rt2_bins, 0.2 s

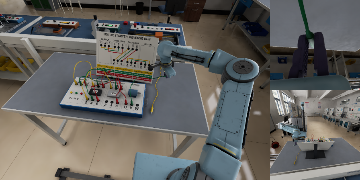R 633 85 924, 10 -19 -98, 90 43 1, 10. Base. Head 8 50. Camera 16 195 1480, 64 9 -76, 14 -99 0

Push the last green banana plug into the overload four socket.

0 112 127 164 146 136 96 255 128 128 128 128 128
